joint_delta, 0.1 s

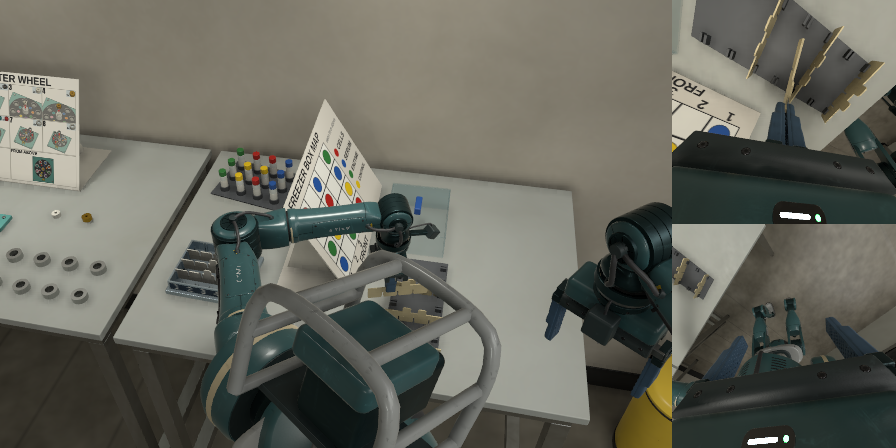R joints 135 33 -83 94 -47 115 -106, 328 -128 446, 0 0 -100, 0 -100 0, 110. L joints 82 62 -83 98 -95 91 -2, 472 337 98, 1 2 -100, -61 -79 -2, 1. Torso joints 408. Base. Camera -228 -261 1122, 50 54 -68, 72 -69 -2

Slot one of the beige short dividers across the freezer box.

R501500500499500501500500 L487587505630512497618499 B500500500
